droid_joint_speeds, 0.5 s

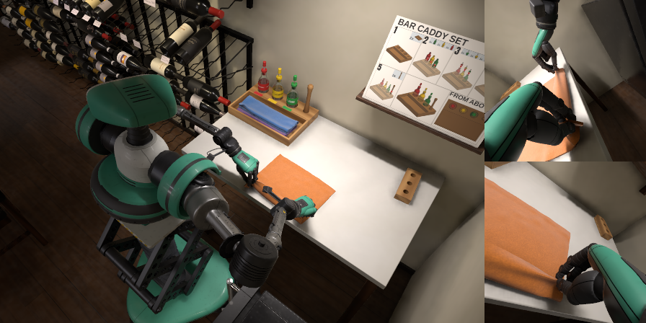R joints 64 115 -92 134 21 -30 79, 359 -429 43, 13 -2 -99, 97 -23 13, 0, tips 19 46 122, 25 57 126, 5 48 123, -10 43 56, -22 42 51. L joints 75 18 -93 103 73 -34 -7, 350 -188 46, 1 -25 -97, 0 97 -25, 0, tips 16 -37 125, 24 -49 125, 6 -46 125, -10 -43 56, -22 -41 51. Torso joints 237. Base. Camera -304 -698 1169, 49 41 -77, 63 -77 -1

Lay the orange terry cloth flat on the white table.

[0.15, 0.19, -0.33, 0.14, -0.43, 0.03, 0.25, 1.00, 0.000, 0.000, 0.000, 0.000, 0.000, 0.000, 0.000, 0.000, 0.000, 0.000, 0.000, 0.000, 0.000, 0.000, 0.000, -0.04, 0.00, -0.03, 0.14, -0.26, -0.07, 0.25, 1.00, 0.000, 0.000, 0.000, 0.000, 0.000, 0.000, 0.000, 0.000, 0.000, 0.000, 0.000, 0.000, 0.000, 0.000, 0.000, 0.000, 0.000, 0.000, 0.000]
